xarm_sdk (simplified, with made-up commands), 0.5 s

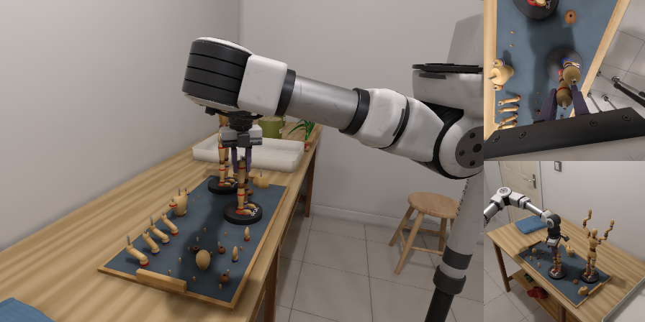R 654 -232 176, -2 -3 -100, -86 -50 3, 26. Base. Camera 395 523 486, 30 -89 -34, -94 -33 1
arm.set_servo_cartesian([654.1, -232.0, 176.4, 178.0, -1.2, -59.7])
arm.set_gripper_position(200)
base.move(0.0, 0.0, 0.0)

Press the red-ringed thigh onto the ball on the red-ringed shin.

arm.set_servo_cartesian([654.4, -232.4, 169.0, 178.0, -1.2, -59.6])
arm.set_gripper_position(8)
